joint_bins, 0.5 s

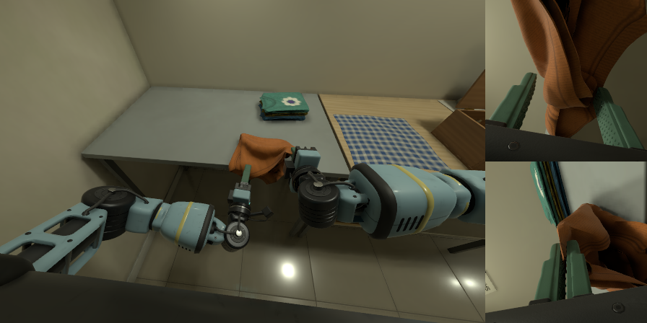R joints 113 35 -106 126 1 -88 13, 565 -114 905, 95 3 -31, -31 0 -95, 4. L joints 86 19 -106 102 -42 -89 18, 549 24 799, 99 -9 4, 4 -1 -100, 61. Torso joints 357. Base. Head 6 49. Camera 209 8 1255, 66 7 -75, 10 -99 0

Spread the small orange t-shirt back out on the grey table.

128 128 128 128 128 128 128 7 128 128 128 132 128 126 126 140 128 128 128 128 128 128
